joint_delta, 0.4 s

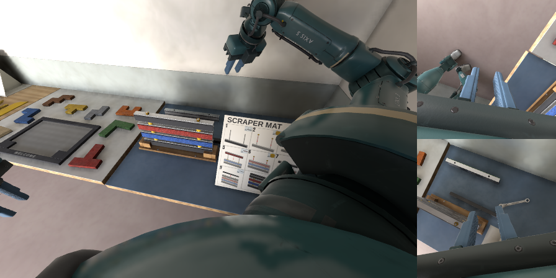R joints 87 88 -63 109 -102 87 36, 448 -484 397, 51 -15 -85, -30 -95 -1, 32. L joints 83 42 -77 97 -94 98 104, 481 187 260, 0 -2 -100, 76 -66 1, 26. Torso joints 435. Base. Camera 90 -54 605, 53 -46 -71, -66 -75 0

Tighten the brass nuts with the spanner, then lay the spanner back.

R500500500500500499500500 L500499500499500501500500 B482451588
